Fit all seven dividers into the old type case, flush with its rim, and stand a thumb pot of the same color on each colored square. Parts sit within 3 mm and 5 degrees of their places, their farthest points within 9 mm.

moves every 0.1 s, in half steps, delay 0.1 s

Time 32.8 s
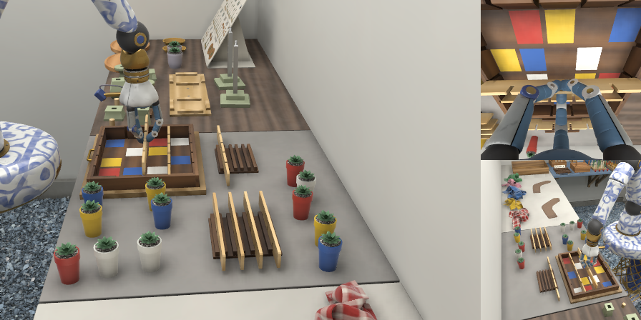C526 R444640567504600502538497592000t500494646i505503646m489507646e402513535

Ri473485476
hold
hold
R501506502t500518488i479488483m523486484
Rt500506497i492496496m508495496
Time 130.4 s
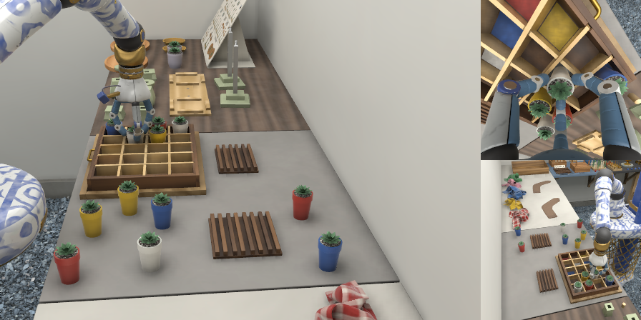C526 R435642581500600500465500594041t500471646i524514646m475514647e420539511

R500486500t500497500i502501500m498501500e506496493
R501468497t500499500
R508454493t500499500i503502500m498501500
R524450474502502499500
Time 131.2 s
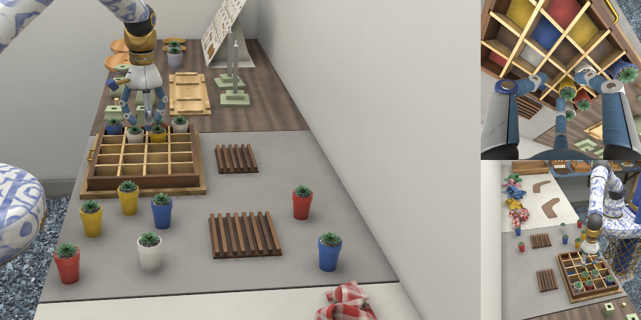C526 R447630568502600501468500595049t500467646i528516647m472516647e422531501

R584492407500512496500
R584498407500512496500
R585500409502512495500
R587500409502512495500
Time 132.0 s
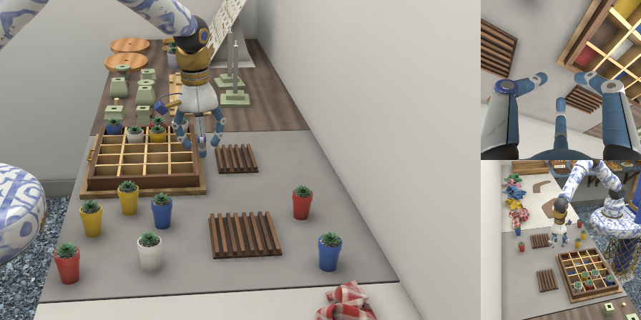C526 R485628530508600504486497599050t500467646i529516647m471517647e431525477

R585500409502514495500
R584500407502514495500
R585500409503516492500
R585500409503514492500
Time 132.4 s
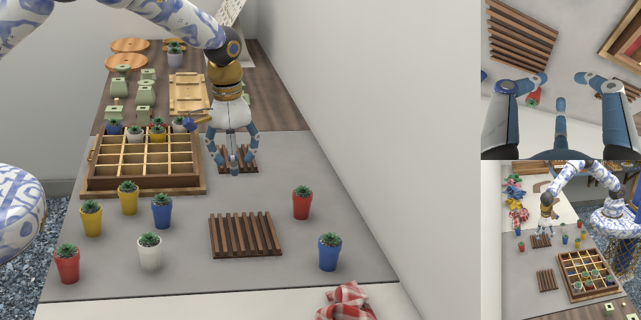C526 R505628510512599505496495600050t500467646i529516647m471517647e436528468

R585500409504514494500
R587500409502512495500
R586500407502512495500
R585504409502512495500
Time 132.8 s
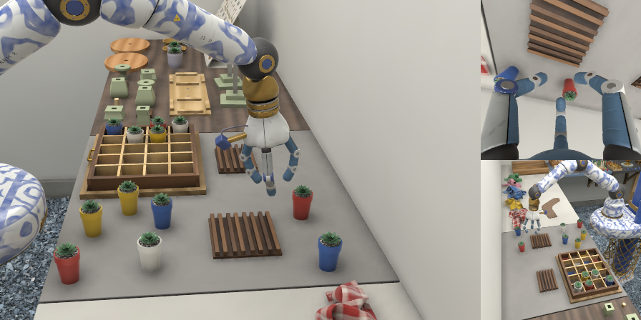C526 R524628491516599506506493600050t500467646i529516647m471517647e443535459

R585506409502510495500
R583508415503508497500
R575512422503508497500
R557518442
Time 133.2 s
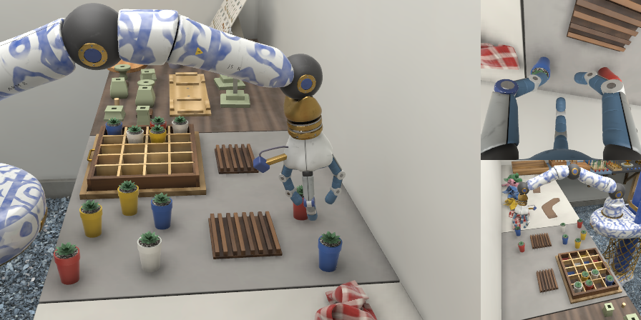C526 R542629472518598507513490599050t500467646i529516647m471517647e451550453

R537522462500504496500
R520518484
R507512495
hold
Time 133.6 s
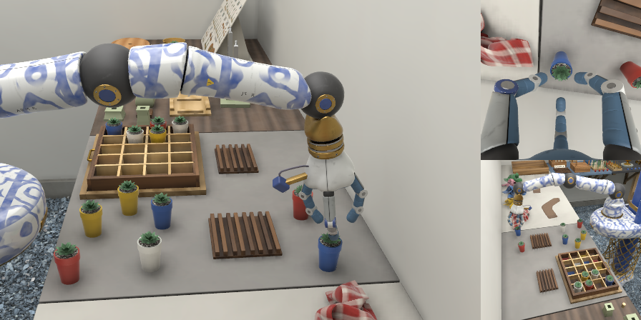C526 R549633465520598507515489598050t500467646i529516647m471517647e456564452

hold
hold
hold
R496508500
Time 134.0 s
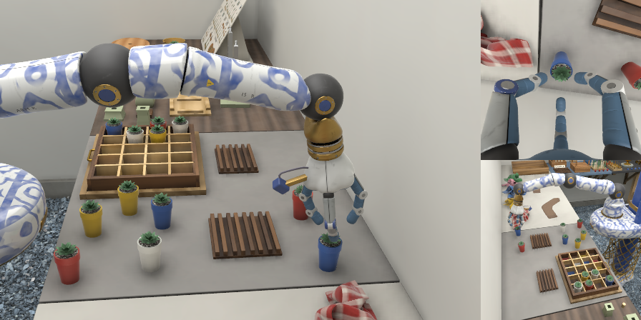C526 R549634465520598507515490598050t500467646i529516647m471517647e456564452

R491518499
R493528498
R497534499
R498536501
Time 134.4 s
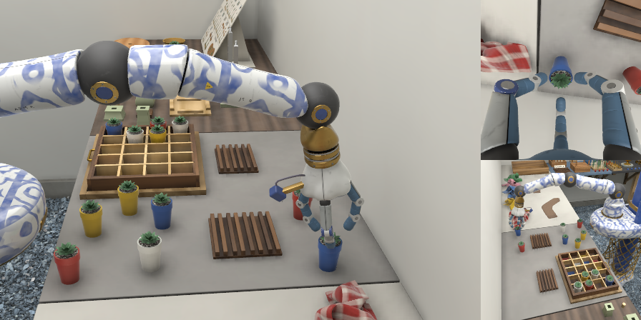C526 R548638465520598507515490598050t500467646i529516647m471517647e455563451

R498530501
R499514498
hold
R500500500
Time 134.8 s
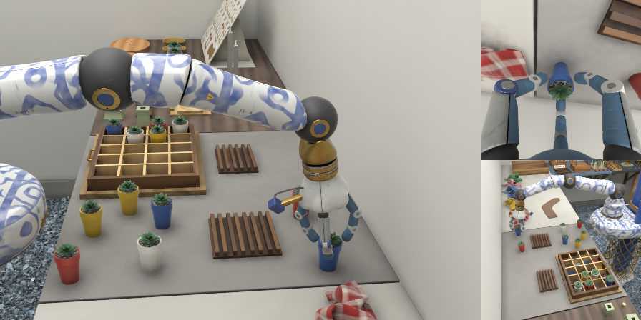C526 R548643465520598507515490598050t500467646i529516647m471517647e456565451

hold
Rt500502500i498499500m503499500
Rt500504500i496498500m504498500
R500500500m504497500
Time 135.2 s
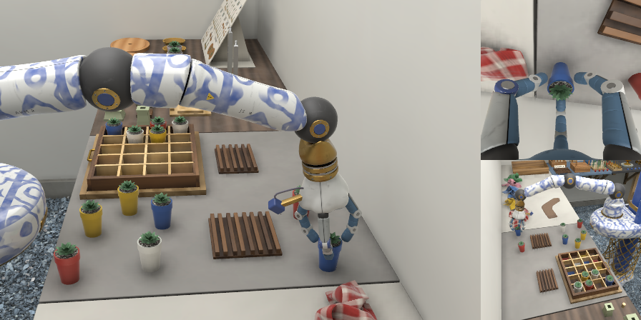C526 R548644465520598507515490598048t500468646i528516646m472516647e456565451

R500502500t500504500i496498500m504497500
Rt500501500i498499499m503498499
Rt500504499i494496498m507496498
R500498500t500507498i490494496m511494496
R500490500t500508497i490494496
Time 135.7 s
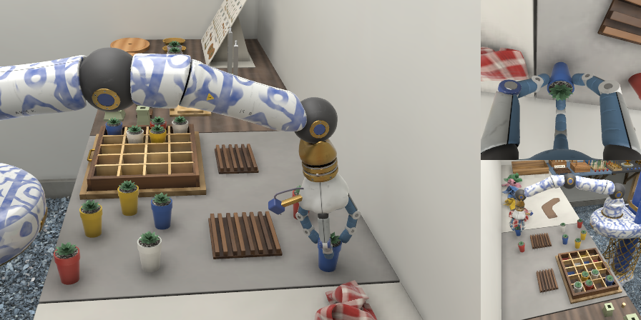C526 R548644465520598507515490598041t500471646i525514646m475514647e456565451

R499476503
R489452515500498500500
R474434533m510494496
R453436561501496502500
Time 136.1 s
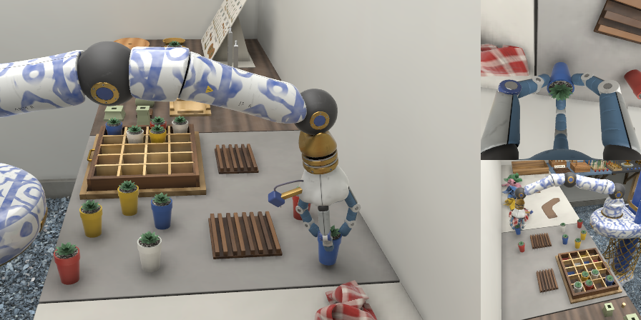C526 R547639466520598507515490598039t500472646i524513646m476514646e455561451

R436448585499494503500
R426464597499492503500e462420523
R422476603501490502500
R422488603501490502500
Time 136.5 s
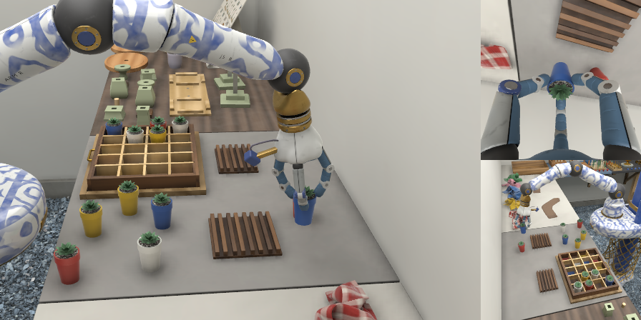C526 R534628482520598508511490599039t500472646i524513646m476514646e447542455

R423494605499490503500
R423498605499488503500
R424498602501488502500
R423498600501488502500
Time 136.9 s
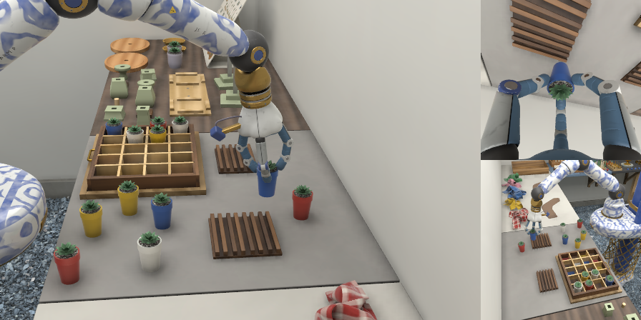C526 R517626505519598509503491600039t500472646i524513646m476514646e440532463

R424500602499488503500
R424500604499488503500
R424498602501488502500
R424498602501488502500
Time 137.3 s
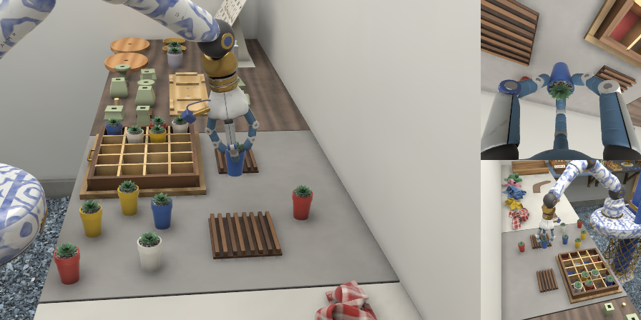C526 R500626527517598510494491599039t500472646i524513646m476514646e434527473

R424500602501488502500
R422502603501490502500
R424502602501492502500
R427506599500492500500
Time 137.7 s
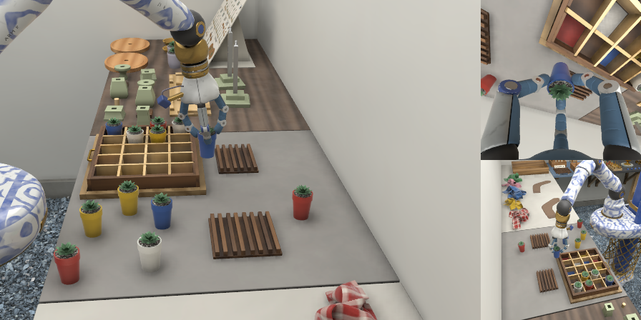C526 R483626549515598511486491599039t500472646i524513646m476514646e429526484

R434510590500492500500
R449514569i490496497m509494496
R466520545
R485516521
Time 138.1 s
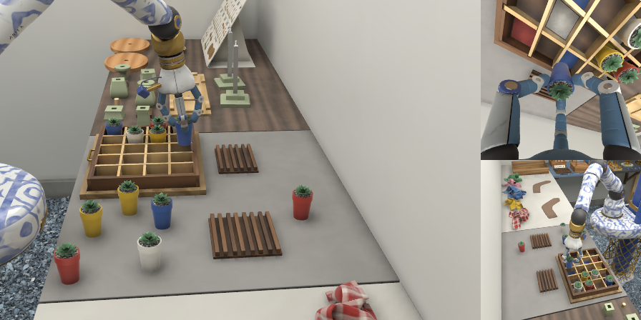C526 R468629567514598511481491598039t500472646i524514646m476514646e425530496

R496510506
R501504497502498499500
hold
R500498500
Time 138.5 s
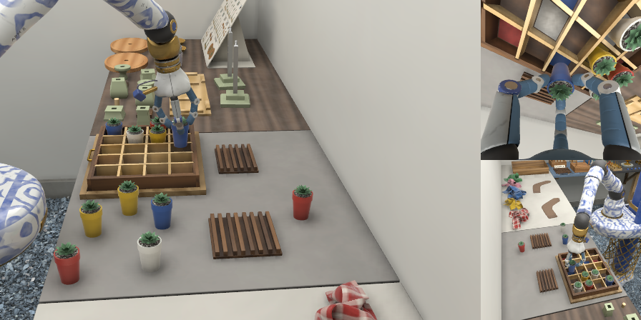C526 R466631570514598512481491598039t500472646i524514646m476513646e425531498

R500498500
R500502500
R499512498
R498524501
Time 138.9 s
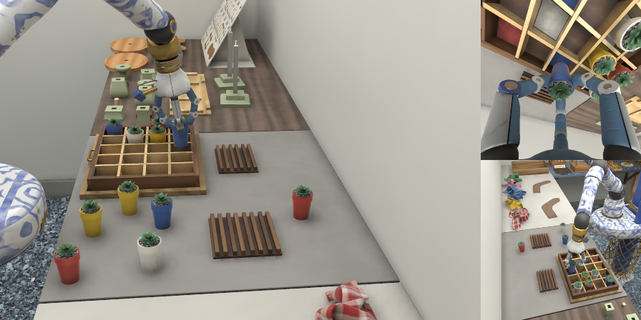C526 R466631570514598513481490598039t500472646i524514646m476513646e425531498

R498536501
R500542500
R500536500
R500522500
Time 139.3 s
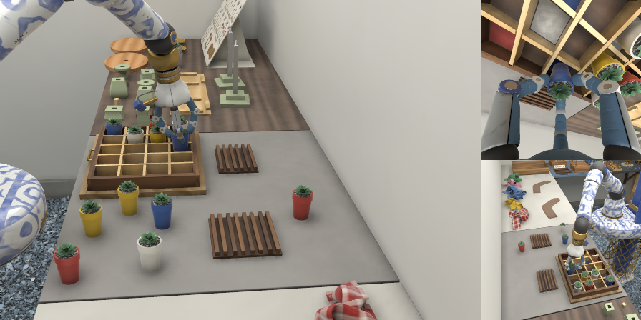C526 R466639570514598512481491598039t500472646i524514646m476513646e426534500

R497510499
hold
hold
hold
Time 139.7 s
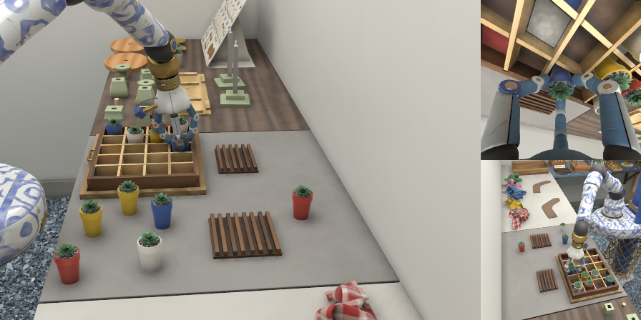C526 R466642570514598513481490598039t500472646i524514646m476513646e427536501

R502500499t500503499i495497498m505497498
Rt500499500i499500500m501500500
R500502500i501501500m499500500
Rt500499500i501501500m499501500
R500496500t500498500i502501500m498501500
R500488500t500498500i502501500m498501500
R500470500t500498500
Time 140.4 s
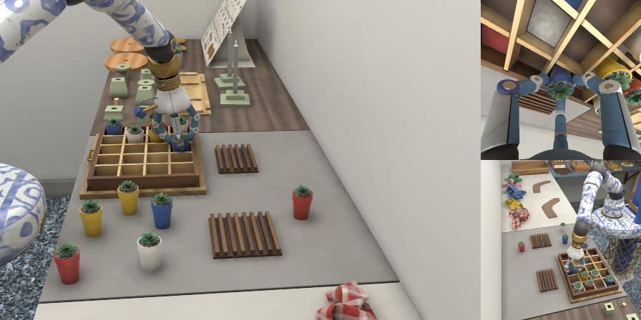C526 R466642570514598512481490598044t500470646i526515646m473515646e427536501

R499456496i502501500m498501500
R489458476499500503500t500499500i502501500m499501500
R479466452m499501500
R468476422497500503500t500499500
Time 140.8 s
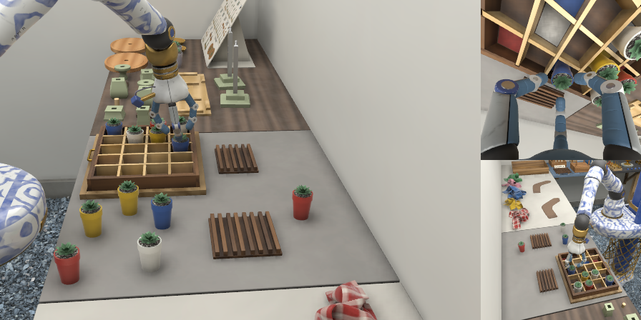C526 R464634567514598512481491598048t500468646i528516646m472516646e425531498

R457484401495500504500i501500500
R452490388494500507500
R451494384495500508500
R451496384495500508500
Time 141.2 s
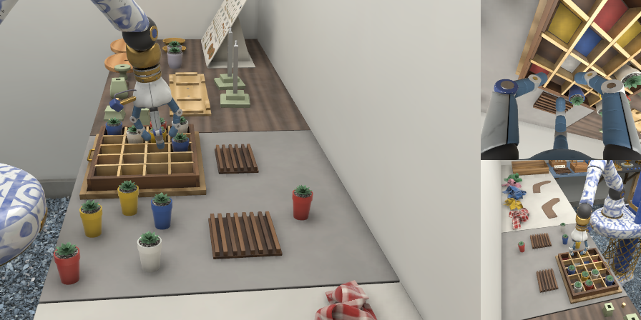C526 R456630545511599510481493598050t500467646i529516646m471516647e419519485

R449498385492500507500
R449500385490500508500
R451500384493500509500
R451502384493502509500
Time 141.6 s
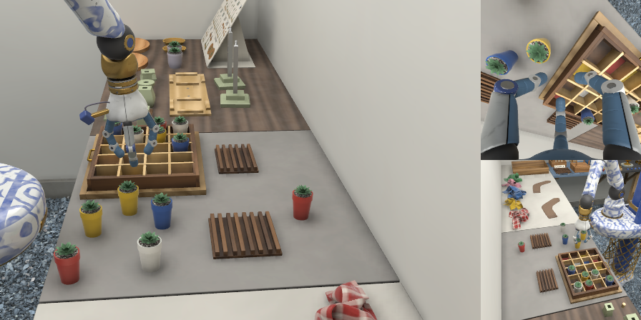C526 R446630520507600505481496598050t500467646i529516646m471516647e411509472

R451502384493502509500t500500501
R451506390494500507500
R456508401496500506500
R467512425
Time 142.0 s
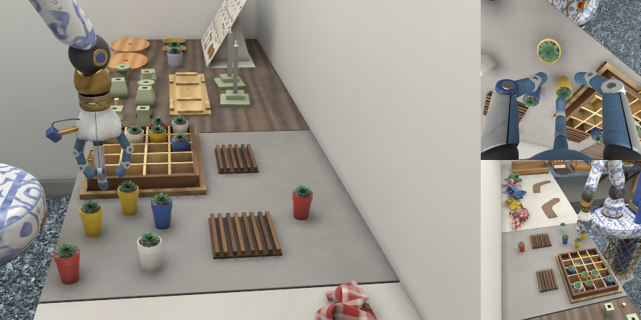C526 R436631496502600502482499598050t500467647i529516646m471516647e400503463

R479516450497500503500
R490514474
R498508490
R500504500
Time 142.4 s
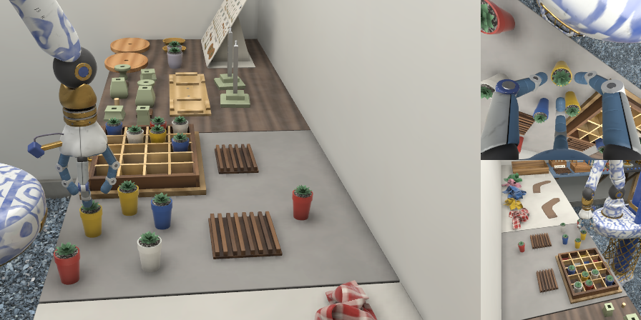C526 R432634486501600501482499598050t500467647i529516646m471516647e397502460

hold
hold
hold
R499518503
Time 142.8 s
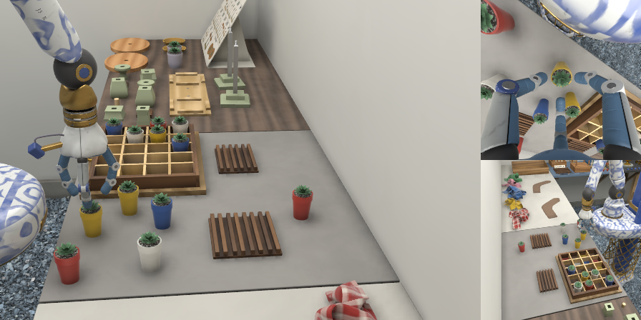C526 R432635486501600500482500598050t500467647i529516646m471516647e398502460

R498538505
R499542503
R500534500
R500518500
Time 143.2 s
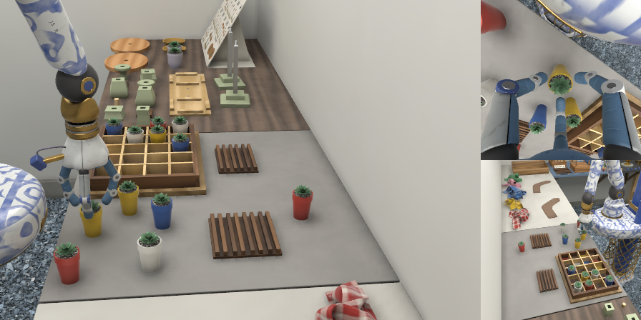C526 R432642487500600500482500598050t500467647i529516646m471516647e405505462

R500506500
hold
hold
R500500500t500504500i498499500m503499500
R500502500t500506500i496498500m504498500
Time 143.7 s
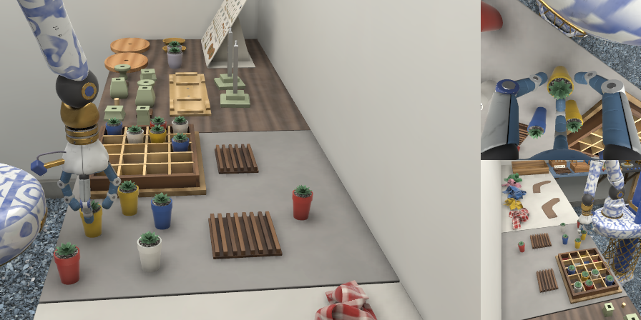C526 R432643487500600500482500598050t500467647i529516646m471516647e408506463

Rm504498500
R500502500i496498500m504498500
R500500500t500503499i498499499m503499499
R500496500t500506497i494496497m507496497
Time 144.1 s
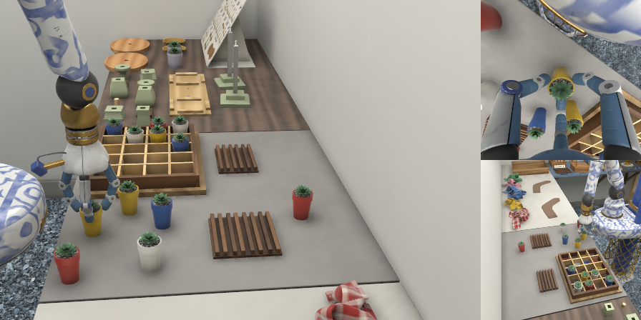C526 R432644487500600500482500598041t500472647i525515647m475515647e408507463

R500488500t500509496i491495496m510494496
R499478503t500508497
R499456520i491495497
R497438542
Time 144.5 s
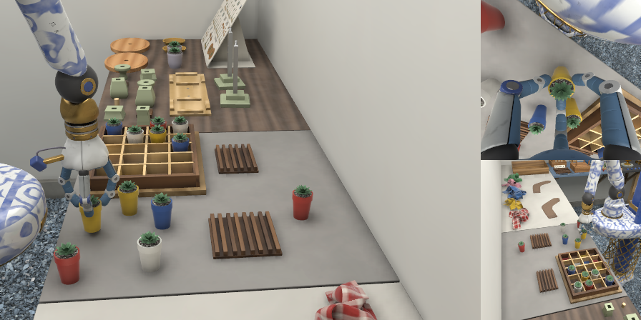C526 R432640488500600500482500598039t500474646i524514646m476514646e406505462

R493438576
R492450606
R492468623
R489482628
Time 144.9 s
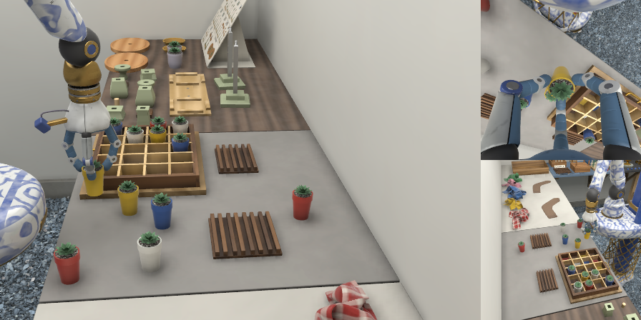C526 R430628506501600500482500598039t500474646i524514646m476514646e397502464

R489492628
R489498628
R490502630e549538565
R488502629e544544569
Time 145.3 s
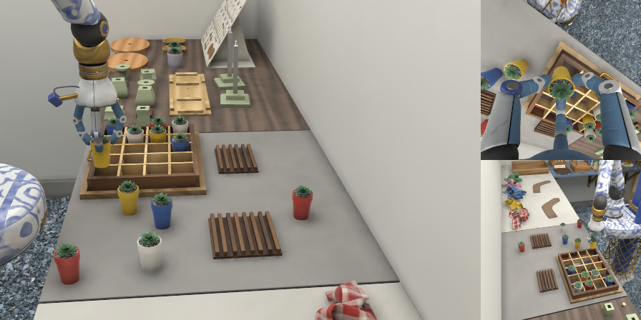C526 R427627533500600500482500598039t500474646i524514646m476514646e405507476

R489504622e533544573
R491508611
R493514586
R496516555
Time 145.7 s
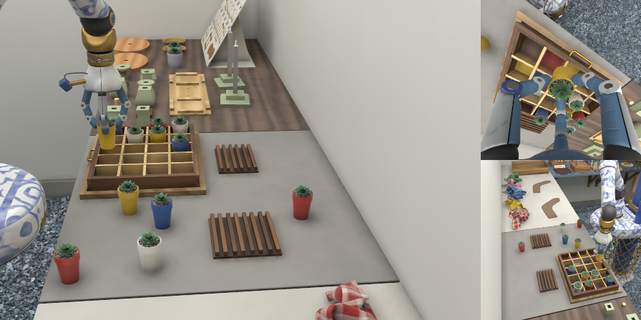C526 R424628558500600500482500598039t500474646i524514646m476514646e412517491

R499514526
R501510508
hold
hold
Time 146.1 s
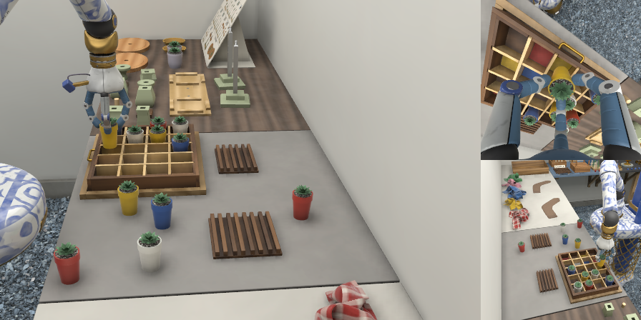C526 R423631564500600500482500598039t500474646i524514646m476514646e414521497

hold
R500512500
R501528502
R500540500i491495497m510494496
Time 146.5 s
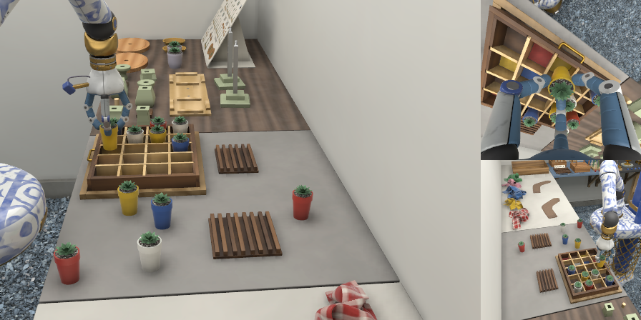C526 R423633564500600501482499598039t500474646i524514646m476514646e414522498

R500544500
R500536500
R500524500
R501510497
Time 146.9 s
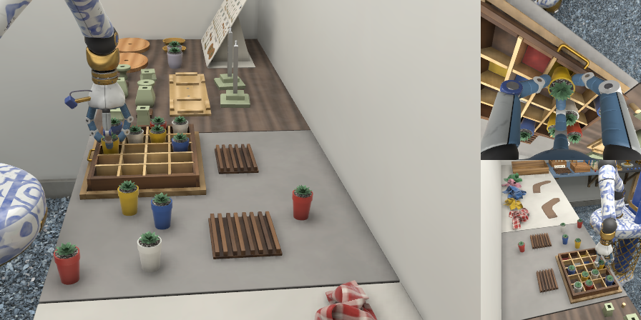C526 R423641564500600501482499598039t500474646i524514646m476514646e416526501

R499502498
R500500500
hold
Rt500505498i493496497m507495497
Rt500502499i498499499m503498499
R500502500t500499500i501500500m499500500
Rt500499500i501501500m499501500
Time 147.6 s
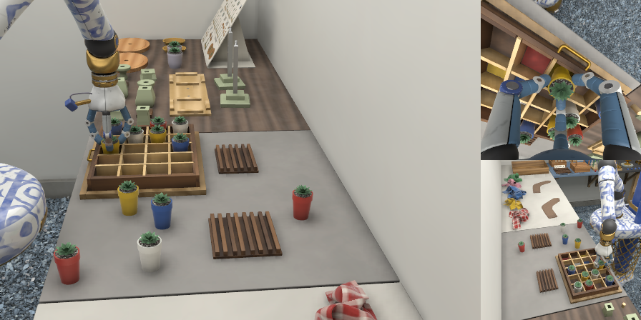C526 R423642564500600501482499598039t500473646i525514646m476514646e416526502

R500502500t500498500i501501500m498501500
R500496500t500498500i502501500m498502500
R500486500t500497500i502502500m498502500
R501468497t500497500i502501500
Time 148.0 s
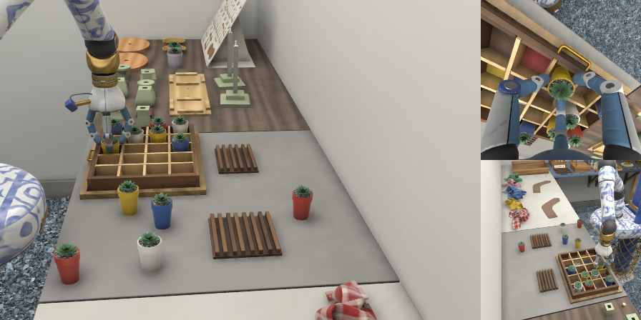C526 R423642564500600501482499598044t500471646i526515646m474515646e416526502

R505454490t500497500
R515454460m499500500
R526464428i501500501
R538476399
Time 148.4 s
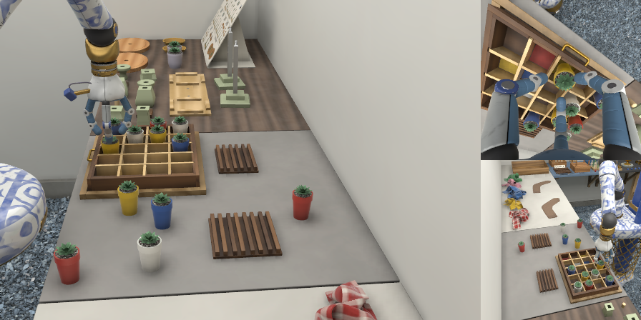C526 R425634560500600501482499598049t500468646i528516646m472516646e415521496

R544484387
R546490381
R548494379
R547498377
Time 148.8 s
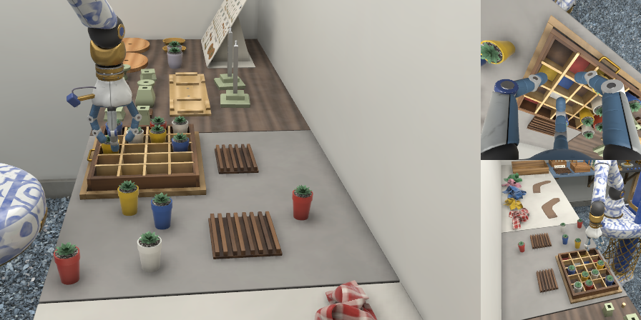C526 R434630538500600501482499598050t500467646i529516647m472516646e413512480

R545500378
R546500379
R546500379
R546500379
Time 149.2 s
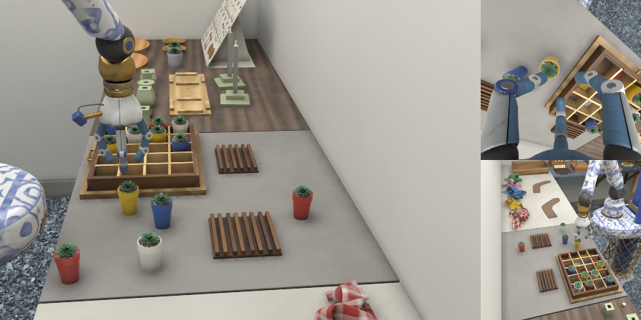C526 R445630511500600501482499598050t500467646i529516647m472516646e411508466

R546500379
R546502379
R546502381
R544504387
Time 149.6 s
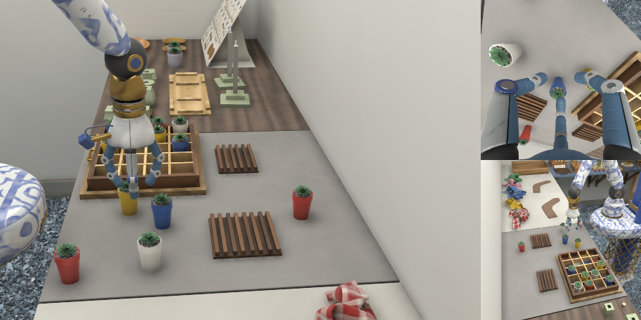C526 R456630485500600501482499598050t500467646i529516647m472516646e410507455

R541508394
R531514419
R521518449
R512516476
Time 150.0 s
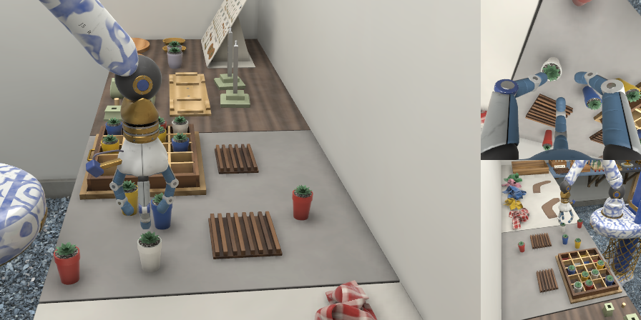C526 R464632463500600501482499598050t500467646i529516647m472516646e413509445

R503510492
R500504500
hold
hold
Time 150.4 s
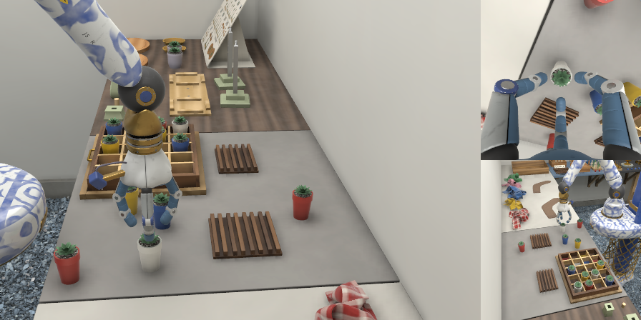C526 R466634460500600500482500598050t500467646i529516647m472516646e415510444

hold
R498518501
R497538499
R497542499
